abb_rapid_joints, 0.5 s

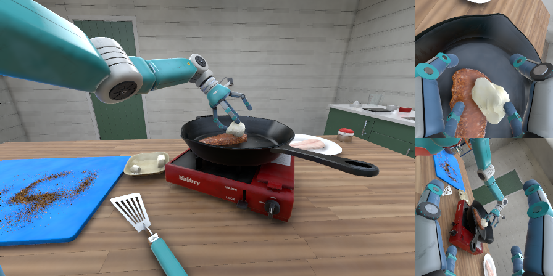R joints 13 45 -6 140 111 -53 37, 286 -112 1294, 3 100 -7, 95 -1 31, 126, tips 0 -73 123, 72 0 123, 0 72 123, -72 0 123. L joints 58 44 -22 40 -91 80 -63, 645 366 1136, 32 -60 -73, 44 -59 68, 92, tips 0 53 123, 52 0 123, 0 -52 123, -54 0 123. Torso joints 635. Camera 146 61 1271, 71 62 -34, 66 -75 0
T_ROB_R: MoveAbsJ [12.8,44.6,-6.3,140.1,110.6,-53.3,37.0], vmax, fine, tool0;
T_ROB_R: g_MoveTo 126.1;
T_ROB_R: Set_thumb [0.0,-72.5,123.2];
T_ROB_R: Set_index [72.4,0.0,123.3];
T_ROB_R: Set_middle [0.0,72.4,123.3];
T_ROB_R: Set_ring [-72.4,0.0,123.3];
T_ROB_L: MoveAbsJ [57.6,44.0,-21.7,40.3,-90.6,80.0,-62.5], vmax, fine, tool0;
T_ROB_L: g_MoveTo 91.7;
T_ROB_L: Set_thumb [0.0,52.7,123.4];
T_ROB_L: Set_index [52.4,0.0,123.0];
T_ROB_L: Set_middle [0.0,-52.4,122.9];
T_ROB_L: Set_ring [-53.6,0.0,123.1];
Set_torso [635.1];

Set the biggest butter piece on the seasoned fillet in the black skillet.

T_ROB_L: MoveAbsJ [60.3,43.3,-22.0,33.6,-90.4,80.8,-66.8], vmax, fine, tool0;
T_ROB_L: g_MoveTo 92.2;
T_ROB_L: Set_thumb [0.0,53.2,123.4];
T_ROB_L: Set_index [52.8,0.0,123.0];
T_ROB_L: Set_middle [0.0,-52.7,122.9];
T_ROB_L: Set_ring [-52.7,0.0,123.2];
